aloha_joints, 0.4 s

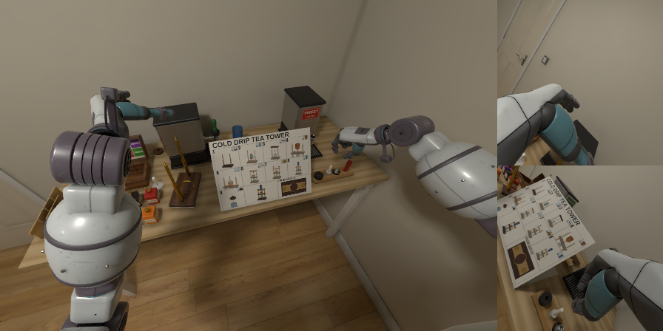R joints 30 59 -9 105 68 -56 -28, 690 -445 197, 27 -9 -96, 75 64 15, 9, tips 22 37 153, 24 79 155, 9 55 93. L joints 34 17 -8 144 -10 -86 95, 640 219 470, 85 -40 -34, -46 -88 -12, 119, tips 21 13 152, 30 -130 154, 6 -130 154. Torso joints 524. Base. Camera 161 -8 719, 68 -7 -73, -10 -100 0
[0.601, 0.305, -0.142, 2.506, -0.176, -1.502, 1.662, 1.00, 0.021, 0.013, 0.152, 0.030, -0.130, 0.154, 0.006, -0.130, 0.154, 0.524, 1.024, -0.165, 1.825, 1.192, -0.971, -0.490, 0.08, 0.022, 0.037, 0.153, 0.024, 0.079, 0.155, 0.009, 0.055, 0.093, 0.524, 0.000, 0.000, 0.000]

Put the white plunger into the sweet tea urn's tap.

[0.602, 0.306, -0.140, 2.507, -0.172, -1.501, 1.662, 1.00, 0.021, 0.013, 0.152, 0.030, -0.130, 0.154, 0.006, -0.130, 0.154, 0.615, 0.950, -0.267, 1.695, 1.131, -0.982, -0.664, 0.08, 0.022, 0.037, 0.153, 0.024, 0.079, 0.155, 0.009, 0.054, 0.093, 0.524, 0.000, 0.000, 0.000]
